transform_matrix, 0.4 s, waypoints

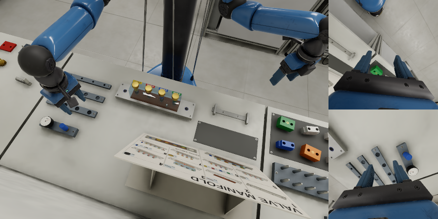R 581 -193 943, -1 0 -100, 95 -30 -1, 54. L 248 494 967, 0 0 -100, -57 82 0, 64. Base. Camera 783 180 1534, -43 -11 -90, -30 95 3
right matrix: 0.304 0.953 -0.007 0.581 0.953 -0.304 0.002 -0.193 0.000 -0.007 -1.000 0.943; gripper: 0.054
left matrix: -0.819 -0.573 0.001 0.248 -0.573 0.819 -0.001 0.494 0.000 -0.001 -1.000 0.967; gripper: 0.064
base: 0.000 0.000 0.000

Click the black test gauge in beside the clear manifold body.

right matrix: -0.002 1.000 -0.005 0.659 1.000 0.002 0.001 -0.283 0.001 -0.005 -1.000 0.924
left matrix: -0.819 -0.574 0.000 0.248 -0.574 0.819 0.000 0.494 0.000 0.000 -1.000 0.966
